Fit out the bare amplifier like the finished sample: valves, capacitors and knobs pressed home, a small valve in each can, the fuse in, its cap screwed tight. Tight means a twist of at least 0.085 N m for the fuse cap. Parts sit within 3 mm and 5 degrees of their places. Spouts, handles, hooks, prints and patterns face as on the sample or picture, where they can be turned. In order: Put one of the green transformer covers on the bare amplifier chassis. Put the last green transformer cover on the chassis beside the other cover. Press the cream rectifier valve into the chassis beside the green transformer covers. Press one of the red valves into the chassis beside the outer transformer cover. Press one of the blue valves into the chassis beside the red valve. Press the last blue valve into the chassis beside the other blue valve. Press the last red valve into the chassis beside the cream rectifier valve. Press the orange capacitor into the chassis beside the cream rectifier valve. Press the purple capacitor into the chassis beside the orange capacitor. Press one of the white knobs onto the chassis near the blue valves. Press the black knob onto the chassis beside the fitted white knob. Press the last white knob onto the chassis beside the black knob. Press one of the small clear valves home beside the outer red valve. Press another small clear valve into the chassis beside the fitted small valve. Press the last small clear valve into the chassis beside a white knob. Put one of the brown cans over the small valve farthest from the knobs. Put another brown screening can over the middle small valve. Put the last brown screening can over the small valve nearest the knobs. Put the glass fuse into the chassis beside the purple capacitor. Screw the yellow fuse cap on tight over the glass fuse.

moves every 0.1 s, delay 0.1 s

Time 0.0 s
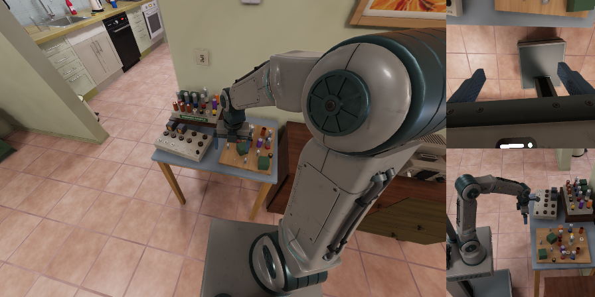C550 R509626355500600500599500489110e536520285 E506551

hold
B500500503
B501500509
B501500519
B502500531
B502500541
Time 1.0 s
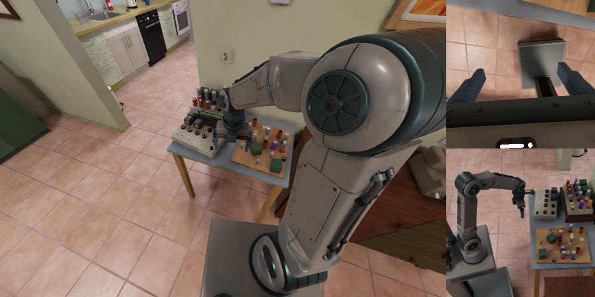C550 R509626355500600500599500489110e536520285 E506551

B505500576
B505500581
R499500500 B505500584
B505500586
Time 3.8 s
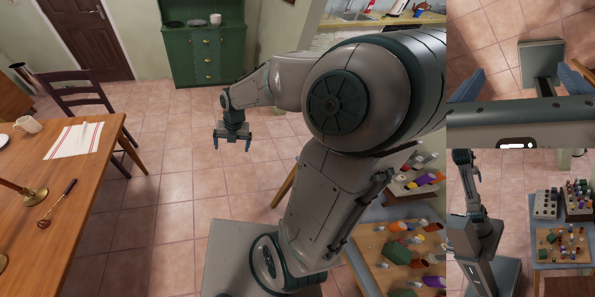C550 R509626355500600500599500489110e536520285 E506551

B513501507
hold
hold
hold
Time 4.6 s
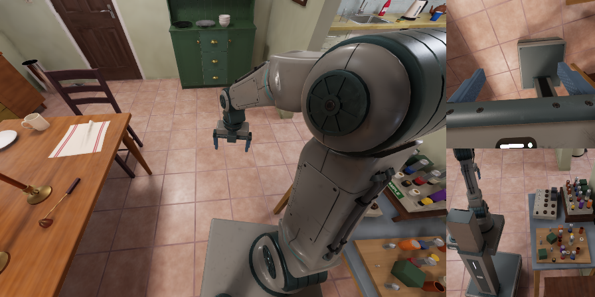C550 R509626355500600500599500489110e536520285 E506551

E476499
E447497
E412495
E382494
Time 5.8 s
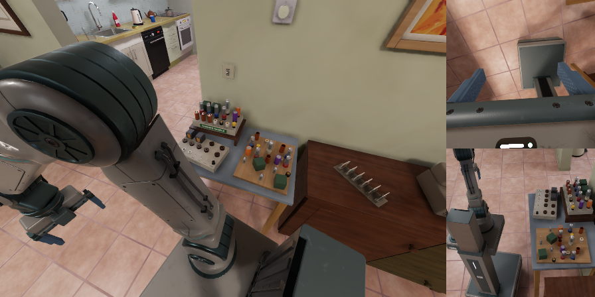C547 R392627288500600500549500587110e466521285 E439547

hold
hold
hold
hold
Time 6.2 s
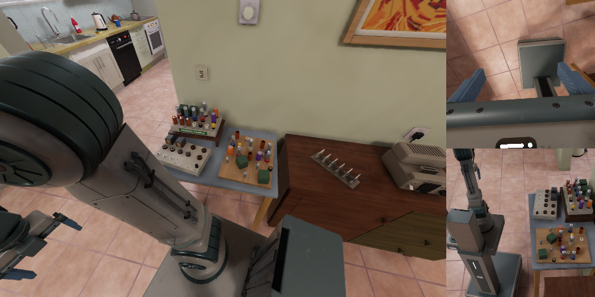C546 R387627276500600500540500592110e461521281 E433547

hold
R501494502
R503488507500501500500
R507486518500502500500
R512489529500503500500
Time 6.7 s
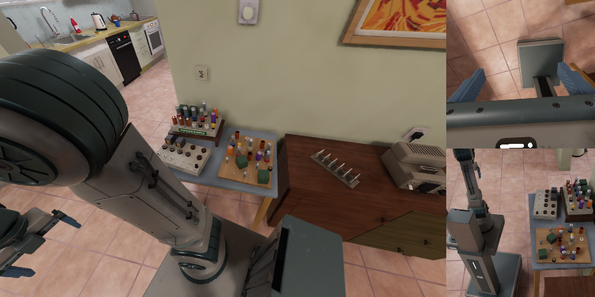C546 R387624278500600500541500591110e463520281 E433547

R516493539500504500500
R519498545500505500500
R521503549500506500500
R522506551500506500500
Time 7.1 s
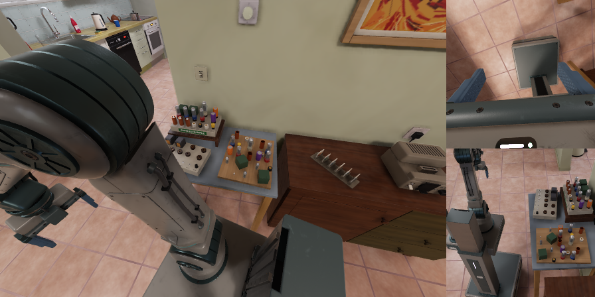C546 R394622294500600500546500589110e469519282 E433547

R523507551500506500500
R523508550500506500500
R524508548501506499500
R525509547501506499460
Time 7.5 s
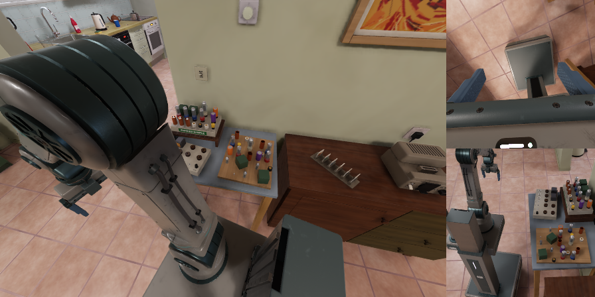C546 R403625315499600499554501584110e472519285 E433547

R526509546501506500460
R528509545500506500460
R529508543500506500490
R529508542501506500500
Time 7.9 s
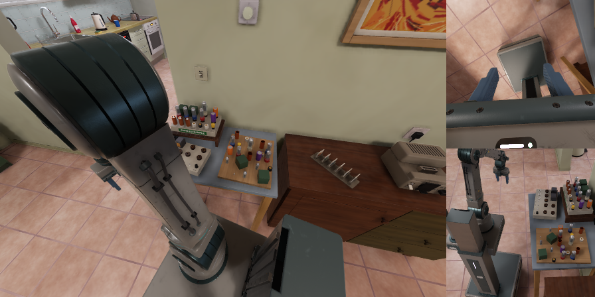C546 R415628334500600499561501580067e471519288 E433547

R531508540501506500500
R533508539500506500500
R534508537500506500500
R535509536501506499500
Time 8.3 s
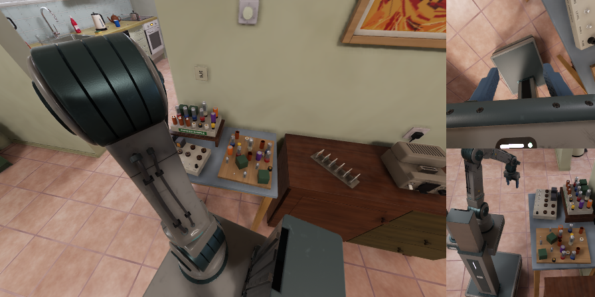C546 R427632350499600499567501574067e470520293 E433547

R537509533501506499500
R538509531500506500500
R540509529500506500500
R542508528500506500500
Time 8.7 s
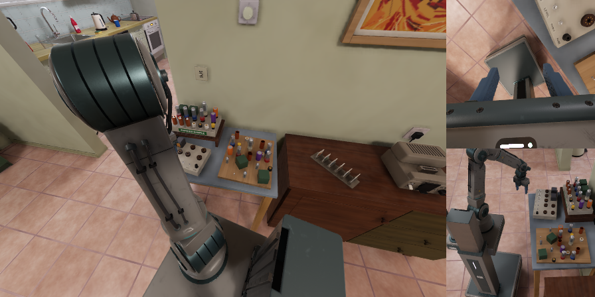C547 R443636364500600500573501568067e469521299 E433547

R543508527501506500500
R544508525501506500500
R546509523500506500500
R547509521500506499500
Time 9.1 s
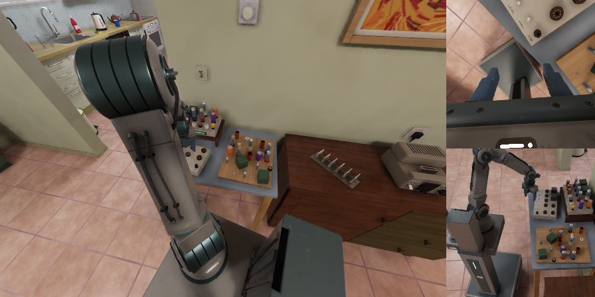C547 R461639374499600500579500562067e469523307 E433547

R548509520500506499500
R549508518500506500500
R551508517501507500500
R552508516501506500500
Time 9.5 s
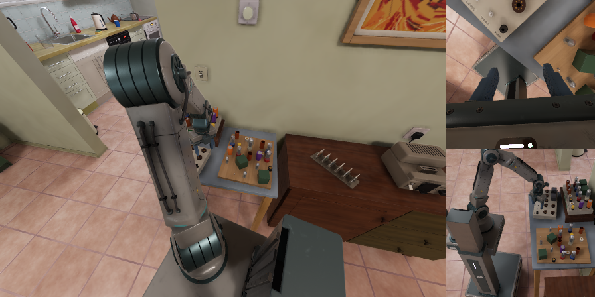C547 R481643383499600500584501554067e472526316 E433547

R552509515500506500500
R553510515500506500500
R553513514500506499500
R551516512500506499500
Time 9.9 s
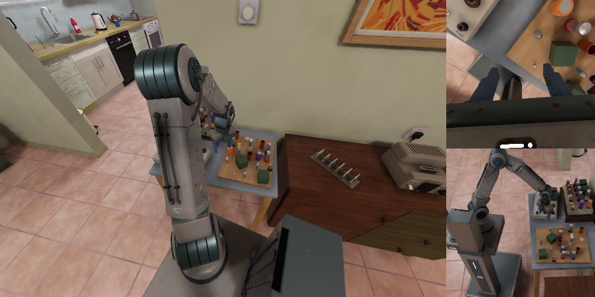C547 R503647389499600500588501547067e477530325 E433547

R547519510500505499500
R542522509501504500500
R533524507501503500500
R523525505500503500500
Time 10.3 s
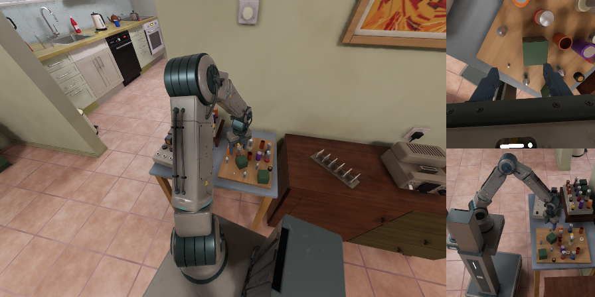C547 R521655393500600500591500541067e485536336 E433547

R512521503
R505514502
R501507500
hold
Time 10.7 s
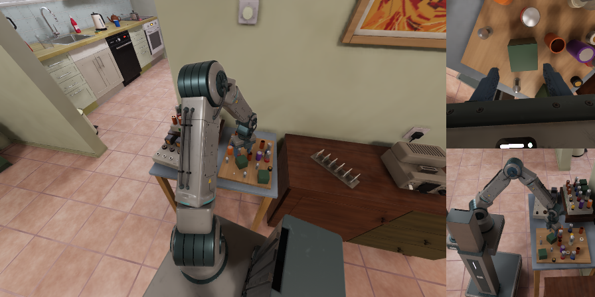C547 R526663394500600500592501539067e490542343 E433547

hold
hold
R501507502
R503514503500500499500
R503517503
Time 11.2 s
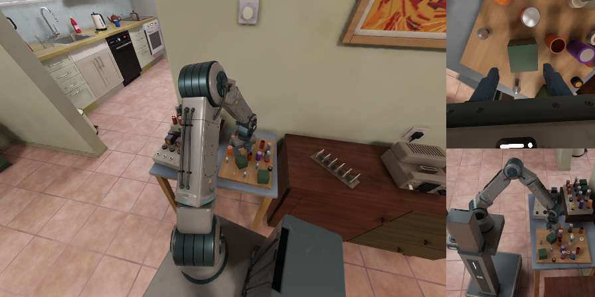C546 R526664394500600500592500539067e490543344 E433547

R501513502
R500508500
R500503500
hold
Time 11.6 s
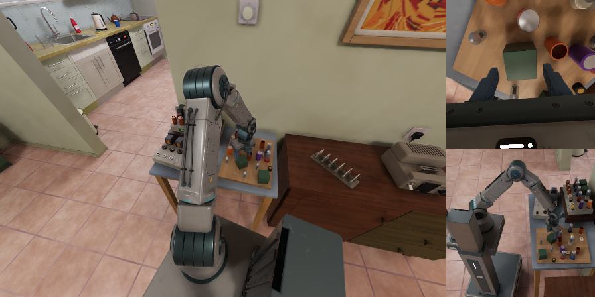C547 R527670395500600500592500539067e491546347 E433547

hold
R500504500
R501510501
R501517501
R500521500
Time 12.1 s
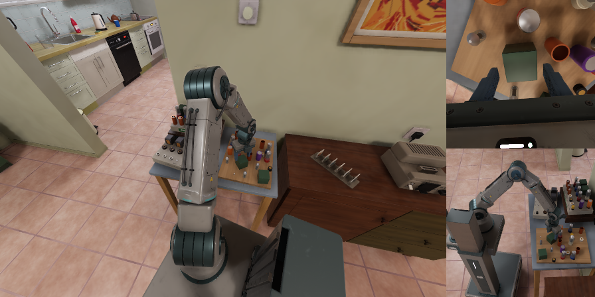C546 R527672395501600500592500539067e492547348 E433547

R499518500
R500512500
R500505500
hold
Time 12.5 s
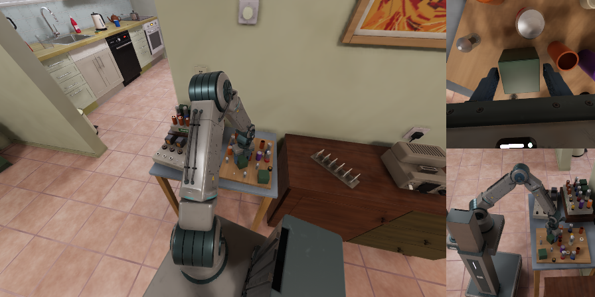C547 R527679395500600500592500539067e493551352 E433547

hold
hold
R500500500500500500460
R500500500500500500460
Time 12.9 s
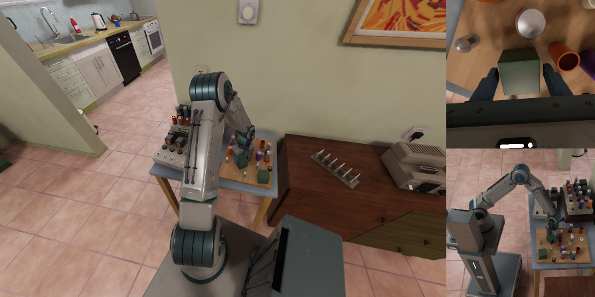C547 R527679395500600500592500539064e493551352 E433547

R500500500500500500460
R500500500500500500490
R500496500500500500490
R500489500500500500490
R500476500
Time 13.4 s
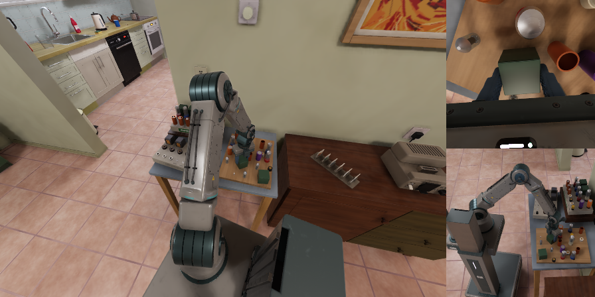C547 R527678395500600500592500539053e493551351 E433547

R499462500
R496453501
R490453503500502500500
R479459507500504500500
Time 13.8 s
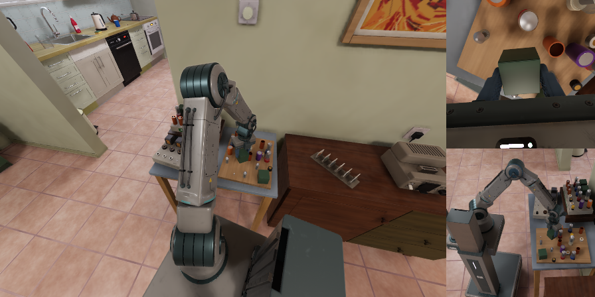C547 R526663396501600500592500539053e490544345 E433547

R466467512500507501500
R456476516500509500500
R450485519500510500500
R447492520500510500500
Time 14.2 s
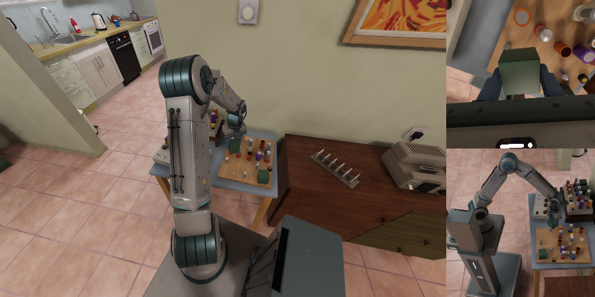C546 R512650401501600500596499529053e481538338 E433547

R446498520500510501500e469507504
R446501520500511500500e469510506
R446502520500511500500e470511506
R446502520500510500500
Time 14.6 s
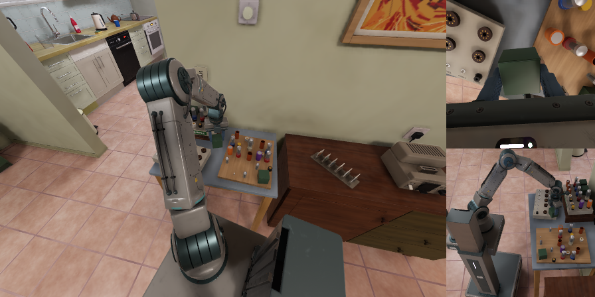C547 R489649409501600500599499514053e469540339 E433547

R446503519500510501500
R446503519500511500500
R447503520501511500500
R446502520501510500500
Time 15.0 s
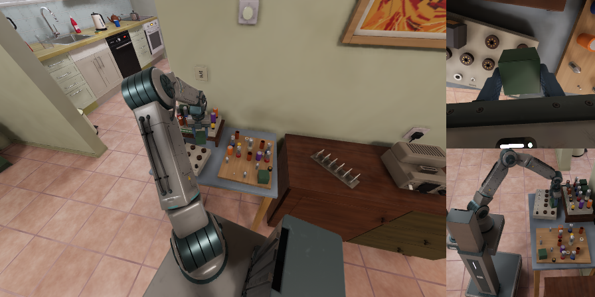C547 R467651417501600499600499499053e457546342 E433547

R446503520500510501500
R446503520500511501500
R446503520500511500500
R446502519501510500500
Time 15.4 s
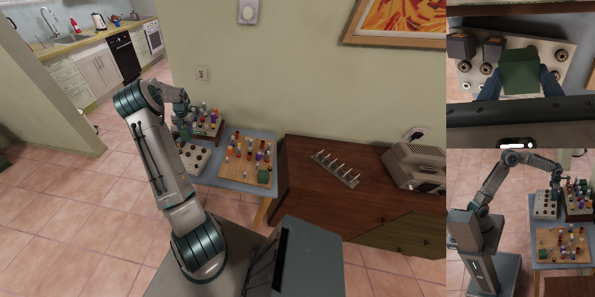C547 R445652425500600500599500483053e447555345 E433547

R446503519501510500500
R451504518500510501500
R458507516500509501500
R469508512500506501500
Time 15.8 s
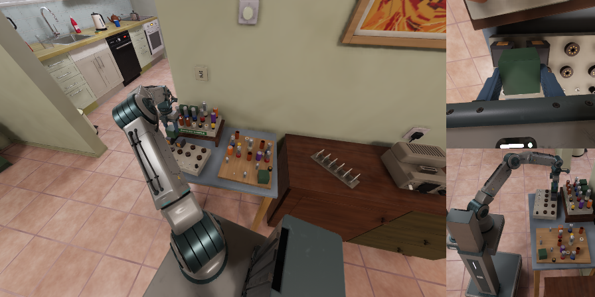C547 R424654433500600499595500469053e439567350 E433547

R481509507501503500500
R492507503
R498503501500501500500
R500500500
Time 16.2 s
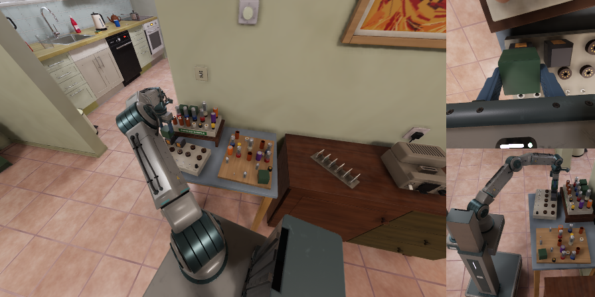C547 R417657436500600500594500465053e436575352 E433547

hold
hold
R501501499
R502503498
R502506498
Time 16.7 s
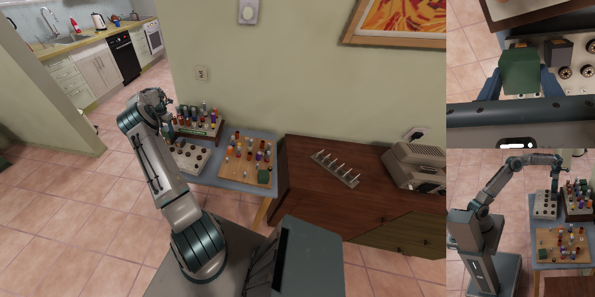C547 R417658436500600500594500465053e436576353 E433547

R501507499
R500510500
R500513500
R500519500
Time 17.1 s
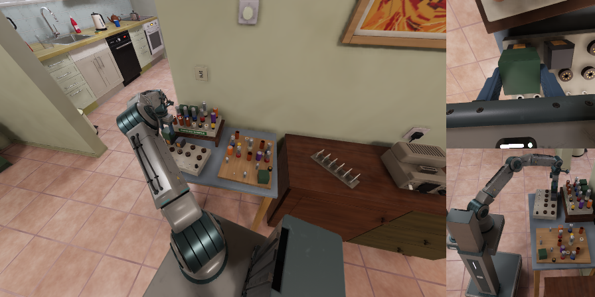C547 R417661435500600500594500465053e435576353 E433547

R500521500
R500519500
R500515500
R500509500
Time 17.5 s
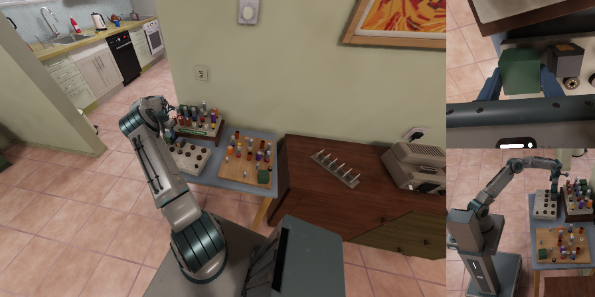C547 R417669435500600500594500465053e435580354 E433547

R500505500
hold
hold
R500500500500500500510
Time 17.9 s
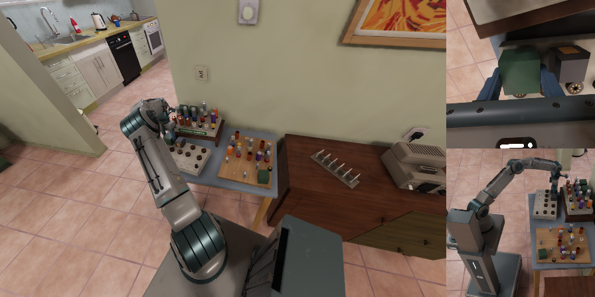C547 R417672435500600500594500465053e435582355 E433547

R500500500500500500507
R500499500
R500493500
R501485500e498494495
